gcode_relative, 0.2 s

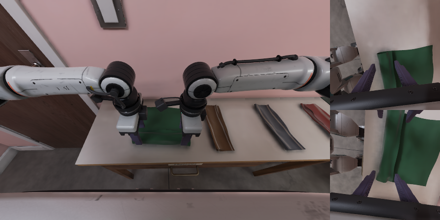R 339 -73 864, 0 0 -100, 100 -1 0, 62. L 342 100 864, 0 0 -100, 100 -1 0, 62. Base. Head 0 52. Camera 145 0 1271, 61 0 -79, 0 -100 0

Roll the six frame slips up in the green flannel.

T1 G91 G1 X34.4 Y-1.2 Z2.3 A0.0 B0.0 C0.0 S59.0
T2 G91 G1 X35.0 Y-0.9 Z2.1 A0.0 B0.0 C0.0 S58.9
